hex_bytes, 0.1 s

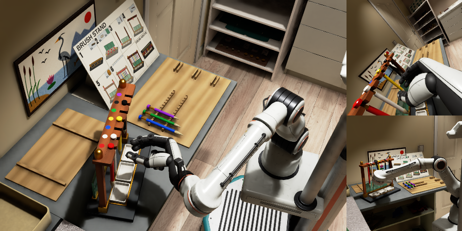R -51 1050 834, -92 27 29, 33 8 94, 21, tips 21 45 177, 34 87 178, 9 88 178, -14 58 93, -30 54 83. Base. Camera 2159, 5 73 69, 100 -7 0

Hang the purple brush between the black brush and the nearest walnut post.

7D98F881E83171F831D88800800800800800800800800800800800800800800800800800800
